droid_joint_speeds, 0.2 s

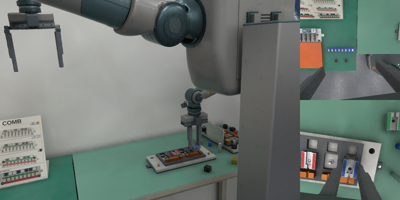R joints 56 34 -101 112 -129 75 -85, 424 -137 63, 0 0 -100, -14 -99 0, 36. L joints 9 108 1 117 110 -91 26, 401 529 534, 0 0 -100, 0 -100 0, 128. Torso joints 927. Base. Camera -500 593 608, 86 -45 -25, -48 -88 -5

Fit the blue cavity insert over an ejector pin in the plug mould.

[-0.04, -0.01, -0.01, -0.06, -0.03, -0.04, -0.02, 0.80, 0.00, 0.00, 0.00, 0.00, 0.00, 0.00, 0.00, 0.00, 0.000, 0.000, 0.000, 0.00]
